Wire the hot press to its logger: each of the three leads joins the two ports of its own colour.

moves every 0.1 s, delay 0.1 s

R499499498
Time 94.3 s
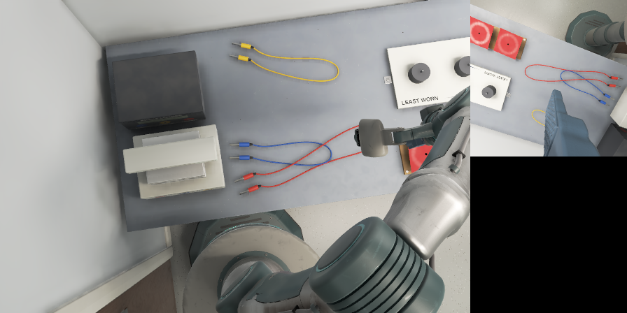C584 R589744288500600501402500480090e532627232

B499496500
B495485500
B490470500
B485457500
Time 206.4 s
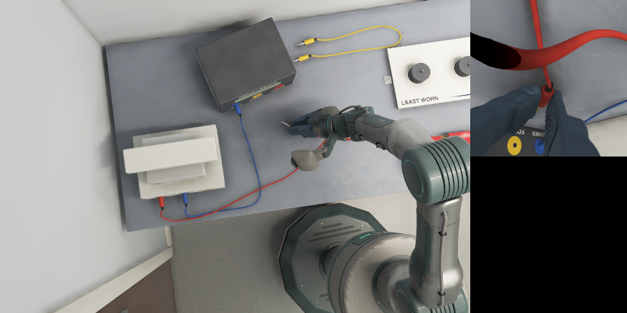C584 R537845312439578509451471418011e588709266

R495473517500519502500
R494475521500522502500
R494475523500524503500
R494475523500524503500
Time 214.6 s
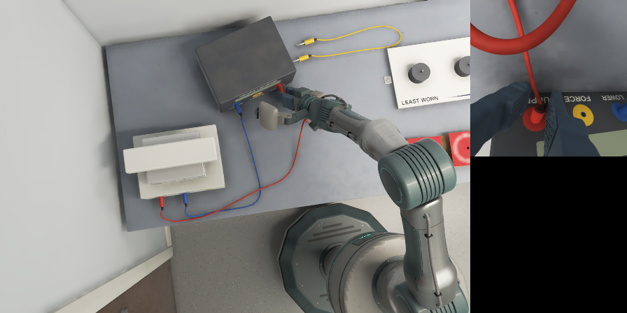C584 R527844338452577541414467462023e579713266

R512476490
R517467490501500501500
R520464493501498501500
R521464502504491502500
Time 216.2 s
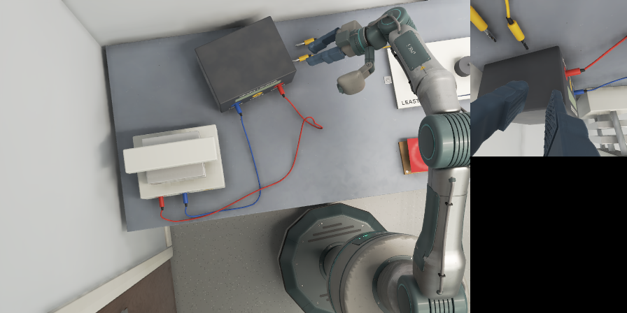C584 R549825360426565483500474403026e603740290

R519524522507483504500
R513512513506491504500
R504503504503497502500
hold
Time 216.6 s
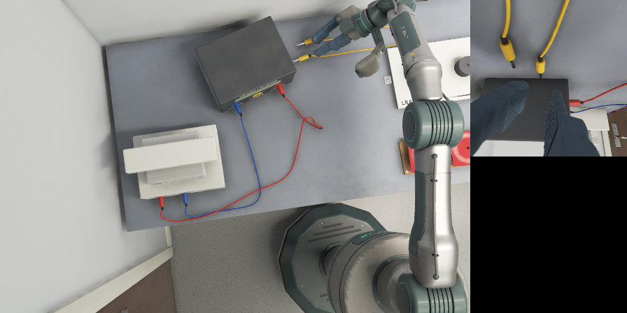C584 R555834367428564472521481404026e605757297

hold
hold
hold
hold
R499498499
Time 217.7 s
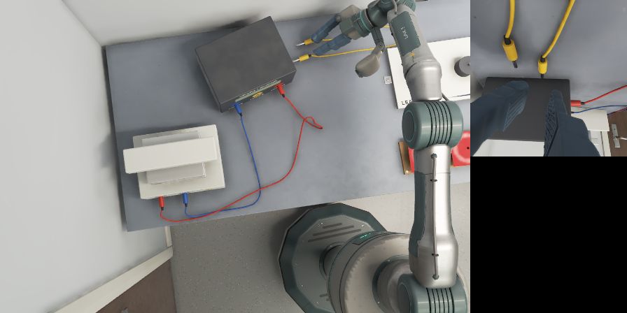C584 R554834367428563473521482404026e605757297

R480523492
R478525492
R484522494501500500497
R491517496
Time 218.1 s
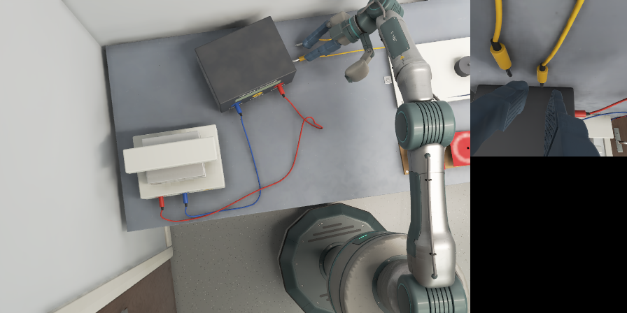C584 R548842366428563472521482404026e602761297

R497513498500500500495
R500510500
R500507499
hold
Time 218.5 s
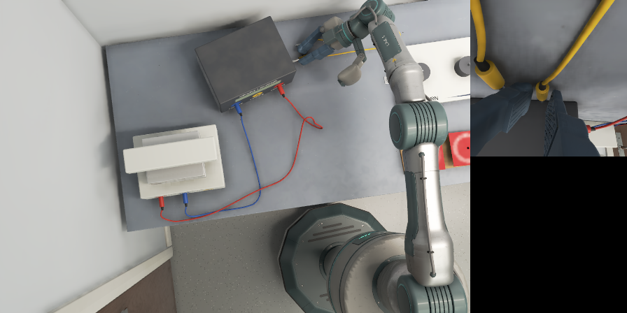C584 R545848365428563472521482404020e600765298

hold
R500503498
R500504498500500500490
R500504498500500499490
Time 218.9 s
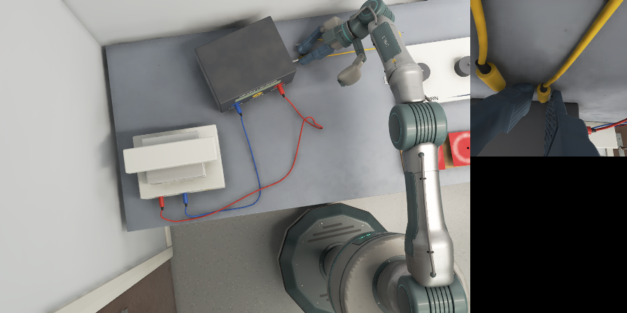C584 R545849365427563473521483404020e600766298

R500504498500500499490
R500504498499500499494
R500504498500500500494
R500504498500500500494
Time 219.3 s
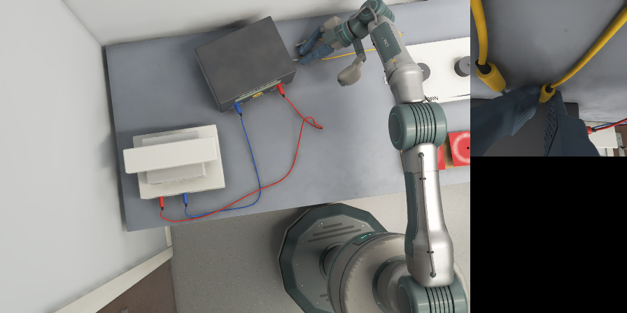C584 R545849365427563472522483404012e600766298

hold
hold
R505487496500502499500
R510471493500506499500
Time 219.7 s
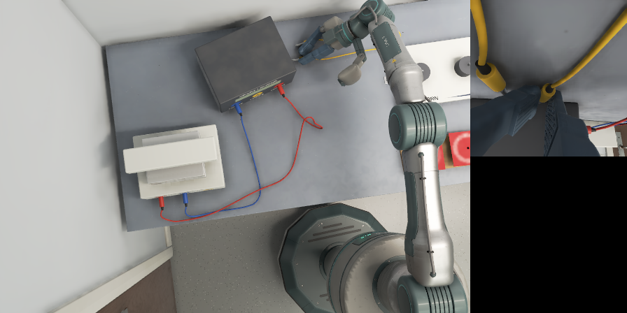C584 R545849365427563472521483404012e600767298

R516461487501512500500
R518466480501517499500
R516473474500520499500
R511478470500521500500
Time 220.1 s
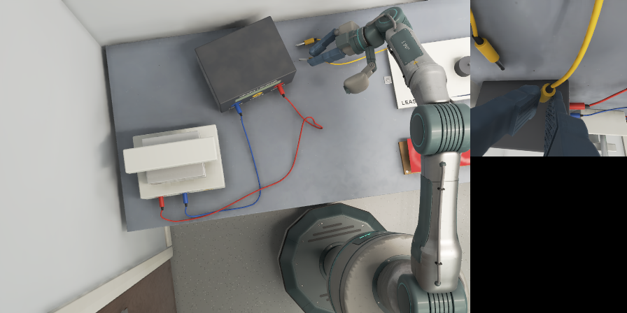C584 R552836360424563488502484401012e604743292

R502482464500522500500
R496485460500523500500
R489489459500523499500
R485492462501522499500
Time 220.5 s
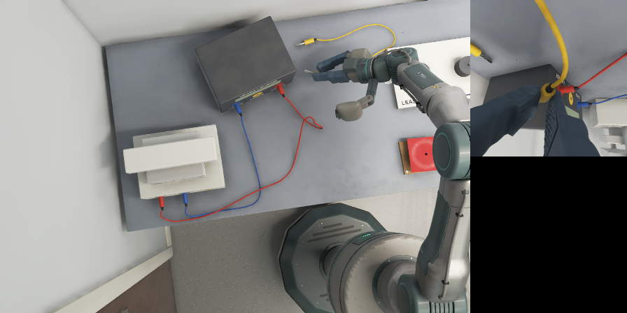C584 R552829346424563514470484406012e606718278

R483495468500521499500
R482496474500519500500
R482497479500517500500
R482497481501516500500
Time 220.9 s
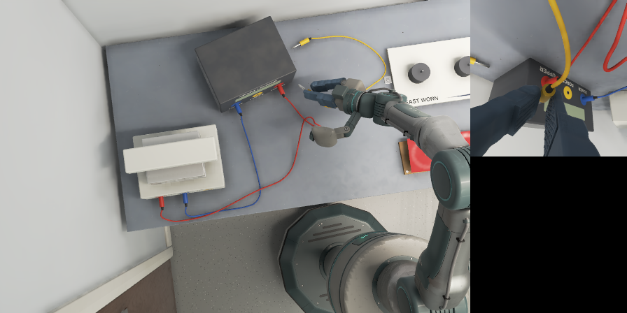C584 R545827334431564535444485418012e599705265

R481497481500515500500
R479496481500515500500
R476495481500514500500
R473493481501513500500
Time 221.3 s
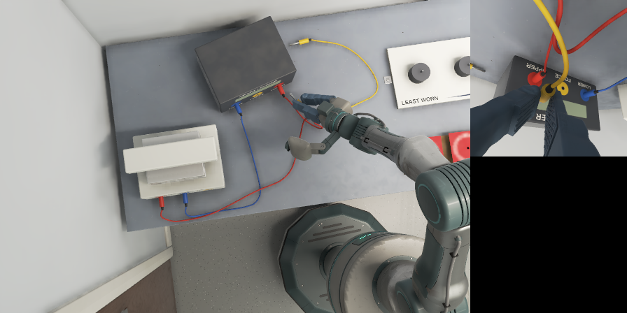C584 R536826326442564551426486434012e588700255

R470493482501512500500
R467494486500511500500
R464501494500512500500
R465506503500513500500
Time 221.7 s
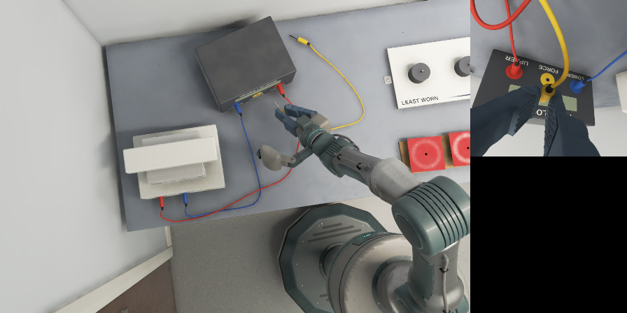C584 R524825321450564559418486445012e580698248

R478506504500509500500
R492501502
hold
hold
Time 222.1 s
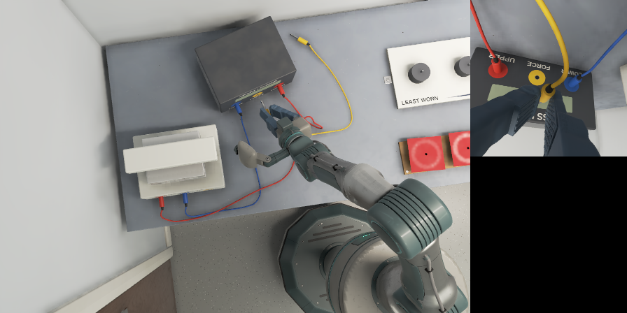C584 R516827322457564563412486454012e571701247

hold
hold
R502498500500501500500
R503498500
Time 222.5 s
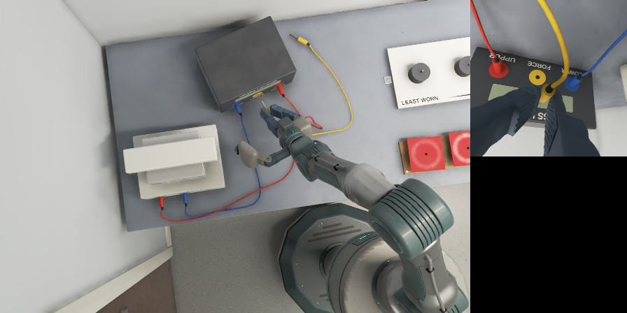C584 R516827322457564563412486454012e571701247

hold
hold
hold
R500508502
R499518506
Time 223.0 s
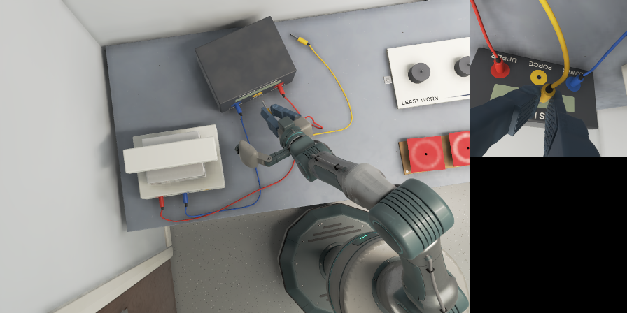C584 R516828322457564564412486455012e570702248

R497524508
R498523508501501501500
R498520507
R498517507
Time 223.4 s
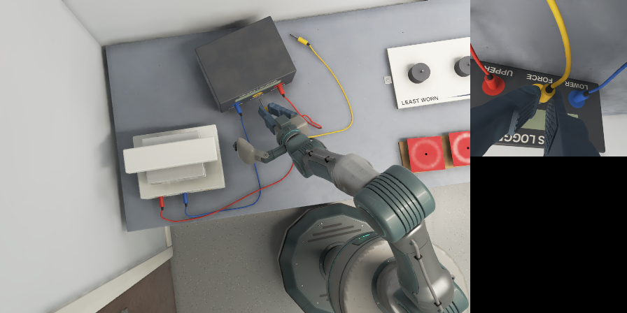C584 R515837326457563564412486455012e566707253

R498509508
R498502508
R498498507
R498498506
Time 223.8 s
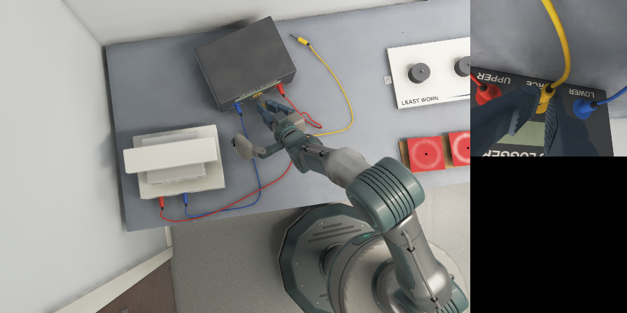C584 R514840330457563565412486455012e564712258

R498498504
hold
R501499499
hold
hold
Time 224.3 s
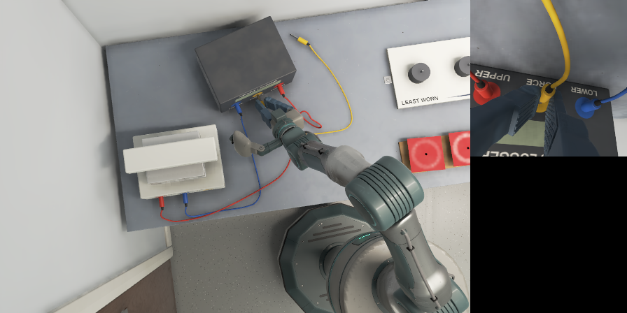C584 R513840331457563565412486455012e564713258

hold
R498499505
R496499511
R497498510499500500500
hold
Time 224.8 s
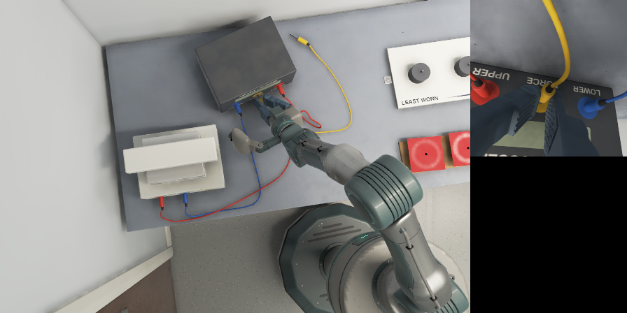C584 R512841334457564564412486455012e564714259

R500497501
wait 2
R501498500
R501498499501500500510
R501498499501500500507
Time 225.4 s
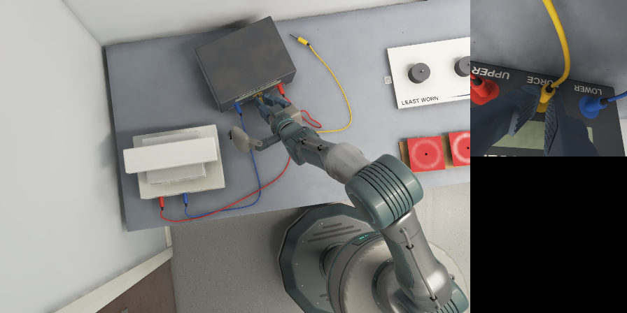C584 R512841334457564564412486455012e564714259

hold
hold
hold
R502502495
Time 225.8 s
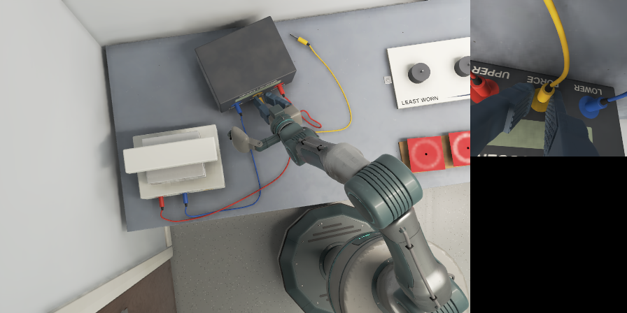C584 R512841334458564564412486455019e564714259

R503505492500501500500
R504508490500502500500
R504507490
R503505493
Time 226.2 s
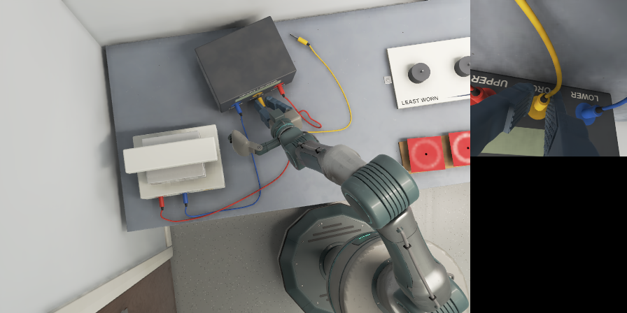C584 R512843331459564565411486457019e562715259

hold
hold
R501498499500501500482
hold
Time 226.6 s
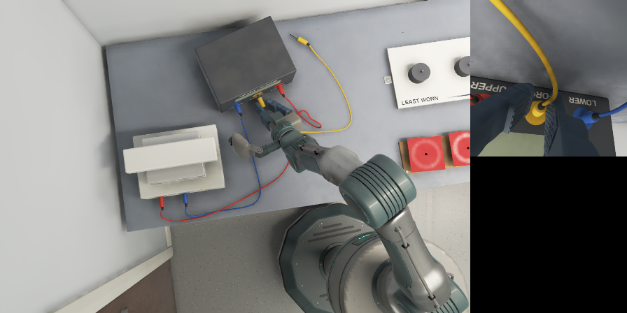C584 R513844330459564565411486457019e561715259

hold
hold
hold
hold
R499499504
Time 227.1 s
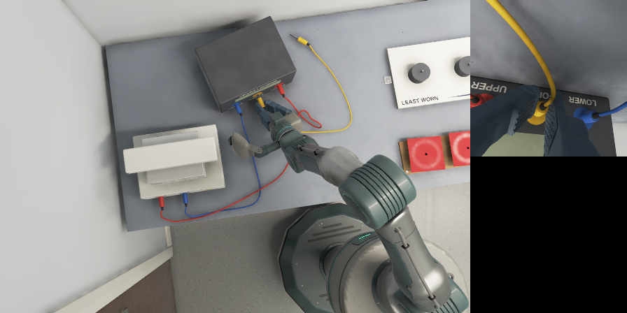C584 R513844330459564565410486458013e561715259

R497499509
R494498514
R493498517501499501500
R493498515
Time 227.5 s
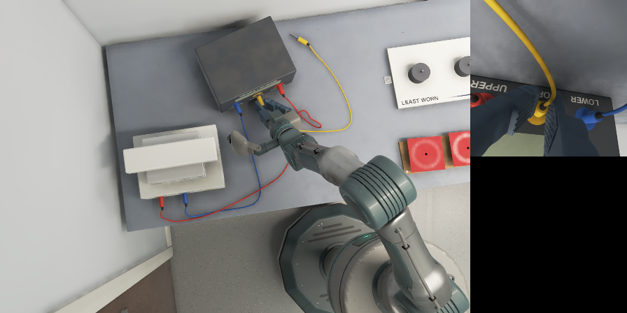C584 R512844332460564565410487458013e561716259

hold
hold
R496498508
R495498510
hold
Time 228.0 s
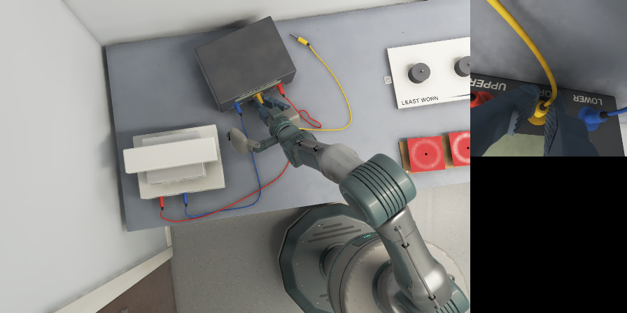C584 R512845333459564565411486457013e561717260

hold
R498498503
R500498497
R501498496
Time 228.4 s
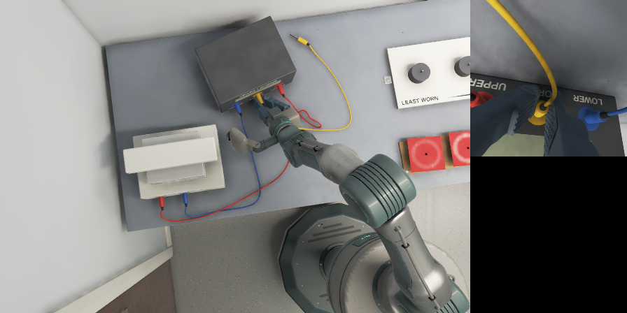C584 R512845333459564565411486458013e561717260

hold
hold
R501498496500500500510
hold
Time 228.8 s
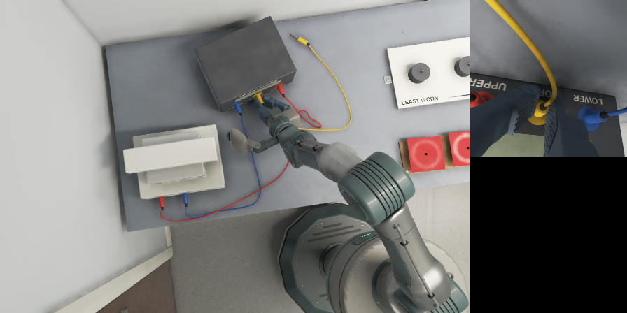C584 R512845333459563566411486457013e561716260

hold
hold
R502496499
R505487495
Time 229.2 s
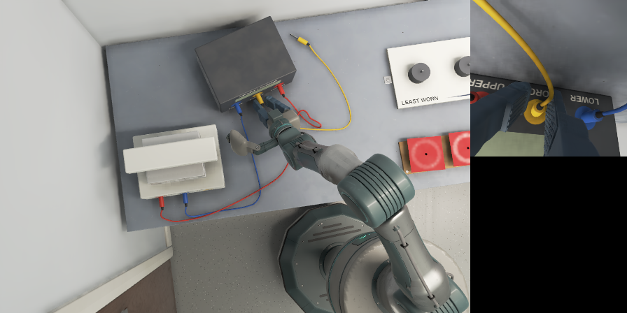C584 R511844332459564565411486457023e561716259

R508474489
R513463486501499501500
R517459489501497501500
R522457500502494502500
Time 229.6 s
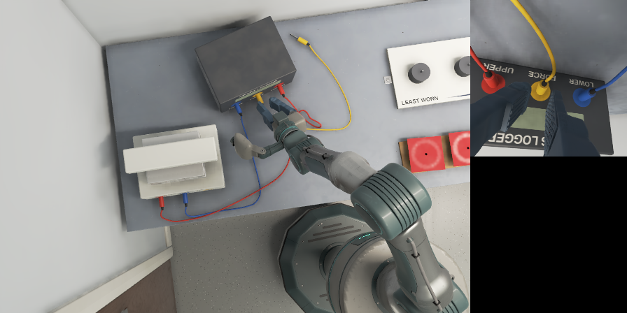C584 R515834328458563566411486456023e565709254

R525456513505490503500
R528458525507487504500
R530464532509487506500
R530471537508487508500
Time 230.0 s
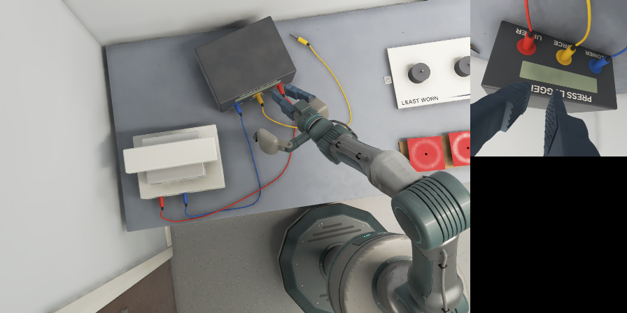C584 R525817334446556563419486443023e580699250

R530480539506486509500
R530491541503486507500
R530503541500487504500
R528515541497489499500
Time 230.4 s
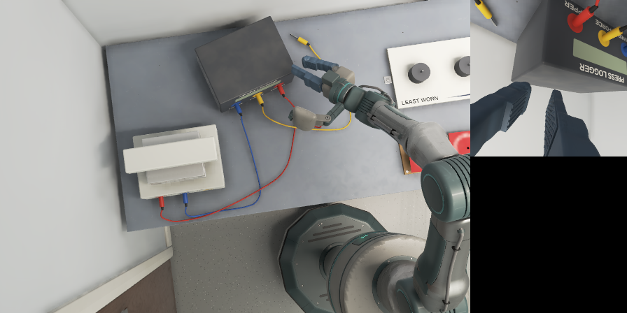C584 R537811351429545555433483428023e594702260

R526524541495490495500
R523532539493490493500
R521536536492490492500
R516539532491491493500
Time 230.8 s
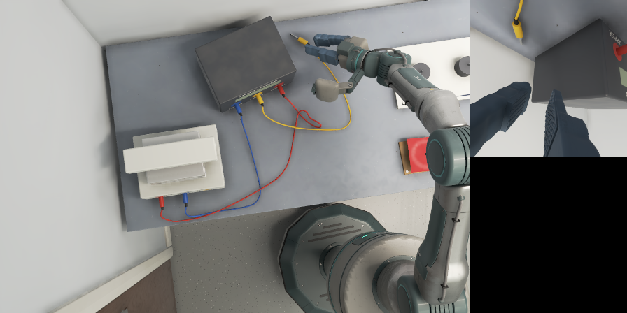C584 R549824369425555537445479419023e603720279

R510536528492492494500
R504523516495495496500
R502507505
hold
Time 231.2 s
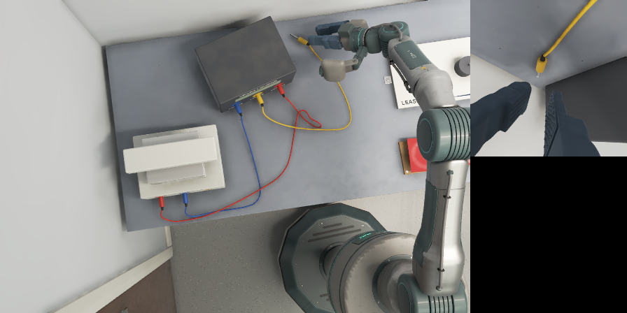C584 R552834378426562526451475417023e604733287

R500497498
R498501500
R491510504
R485519507
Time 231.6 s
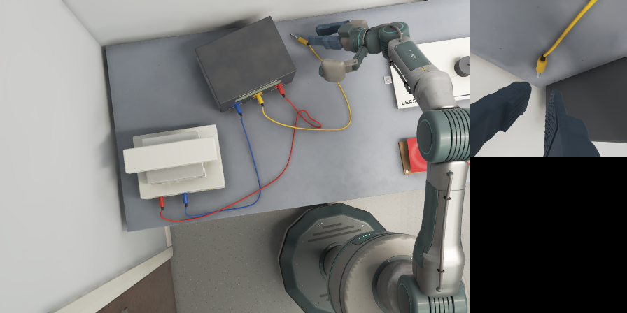C584 R551834378426562526450476417023e604733287

R481525508500501500500
R482524507500501500497
R489519504
R496515502500501500496
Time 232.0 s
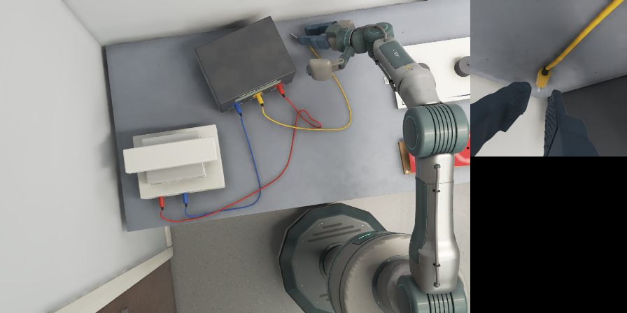C584 R544845381426562526450476417021e599743292

R500511500
R500508499
R500504499
hold
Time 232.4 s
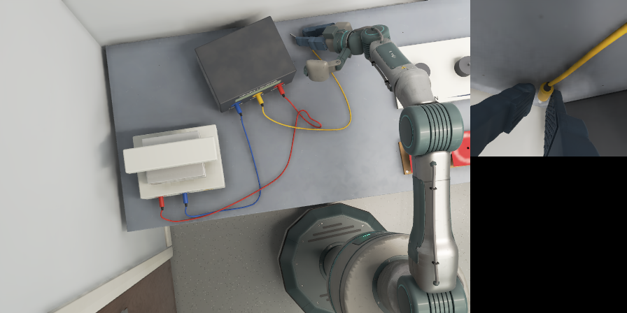C584 R544848382427562528449476417018e599746293

hold
R500504498
R500505498499499500483
hold
R499505498499500500500
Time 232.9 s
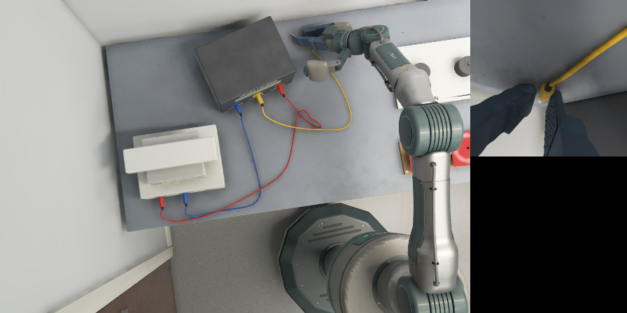C584 R544848382427562528449477417015e599746293

hold
hold
hold
R503487494
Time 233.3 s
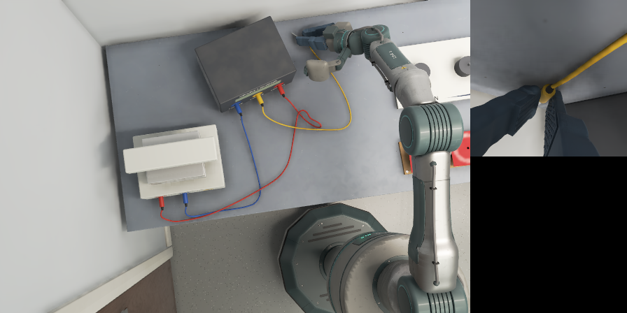C584 R544849382427562528449476417012e599746293

R509472490500499499500
R519461484503498499500
R527465475503497498500
R528470466503497498500
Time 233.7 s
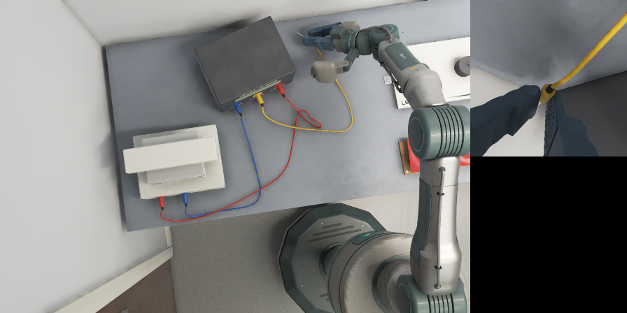C584 R549839378427563528450479416012e601737289

R521474459502498498500
R509478452502500498500
R497482448502500499500
R486486447501501499500
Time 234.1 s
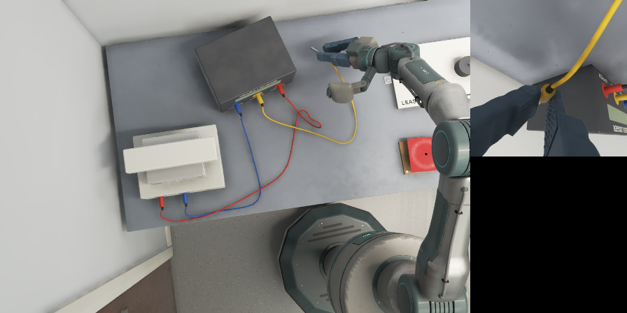C584 R556829361428563530450483415012e606720279

R479490448501501499500
R473493449501502499500
R469495451500503499500
R467497453500505500500
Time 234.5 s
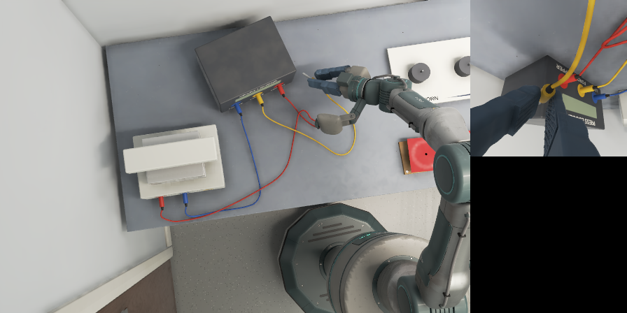C584 R546825338431564534446486417012e599705264

R465498455500506500500
R465500457500507500500
R465501459500507500500
R467501461501507500500
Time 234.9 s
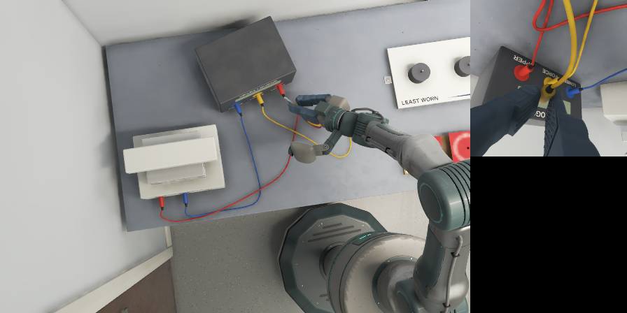C584 R533825323434564540439486422012e591700257

R470501462500508500500
R472500462500509500500
R475500462500509500500
R477499464500509501500
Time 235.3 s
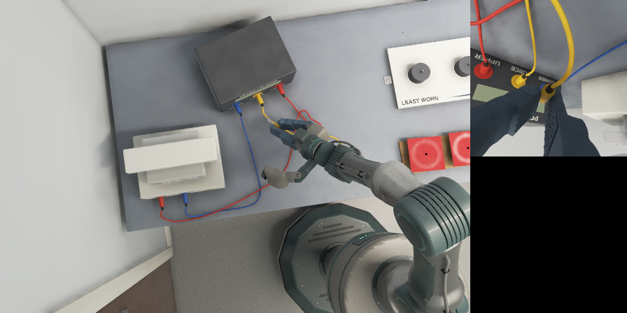C584 R521826308440564548430487430012e580697248

R479498465500510501500
R481499465500510501500
R483499465500510500500
R483498466500511500500
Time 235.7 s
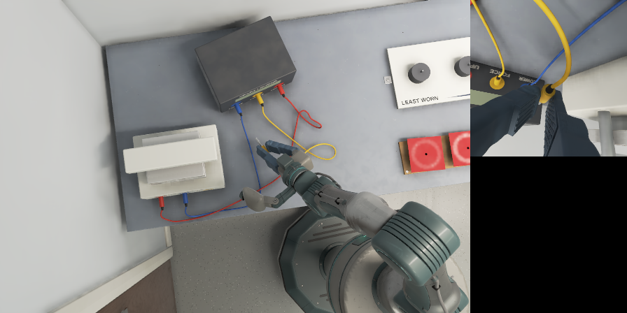C584 R512826293446564555421486440012e570696237

R483498465500511500500
R482498464501511500500
R481498463501510500500
R478498462500510500500
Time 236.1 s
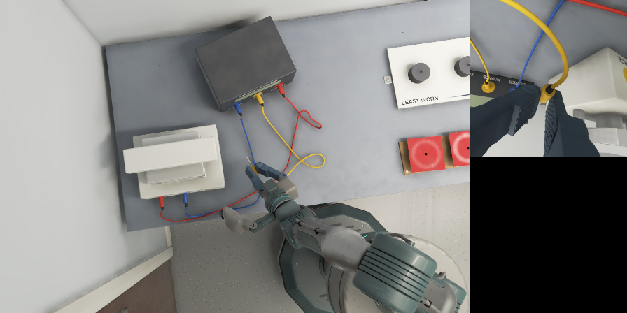C584 R504826279456563563413487453012e561696225

R477499462500510501500
R475499462500511501500
R473499462500510500500
R471498462500510500500
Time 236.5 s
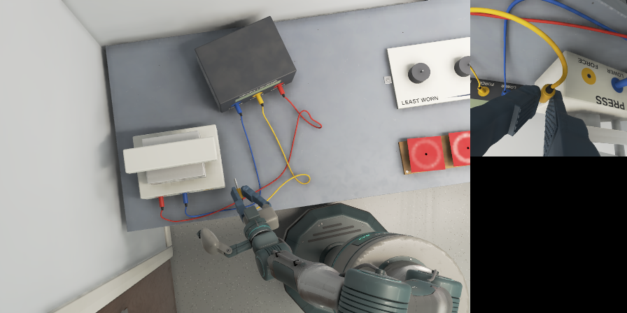C584 R494826264465563569407486466012e553698212

R469498466500509500500
R464497475499509501500
R462496485499508501500
R475496494
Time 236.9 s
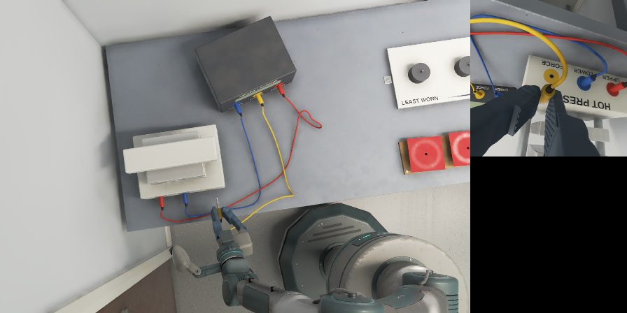C584 R477826251476564573403486480012e543704201

R491497498
hold
R502498499500500500500
hold
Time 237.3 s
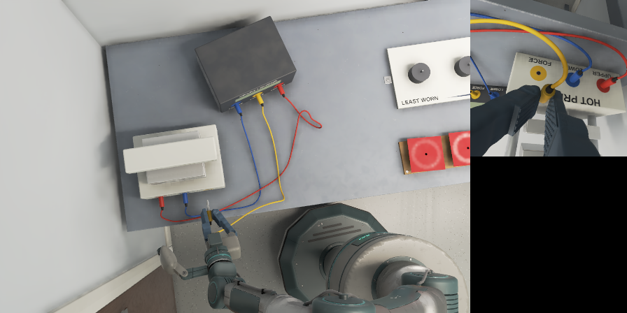C584 R475825250476564573403486481012e542705201

hold
hold
R502509503
R502519506
